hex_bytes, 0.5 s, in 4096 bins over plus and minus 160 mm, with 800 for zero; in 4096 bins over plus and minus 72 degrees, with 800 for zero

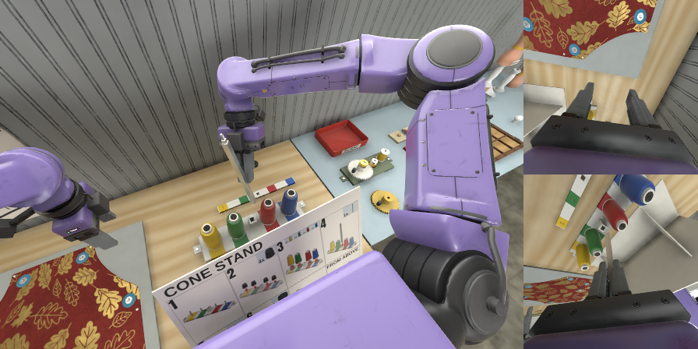R -39 421 301, 6 86 -51, 95 -20 -22, 11. L -349 464 183, 0 100 0, -42 0 91, 59. Base. Head -25 54. Camera 636, 0 81 59, 100 0 0

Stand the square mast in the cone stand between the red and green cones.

77E8328567718155C7FF48008008008008008005E2800800800800800
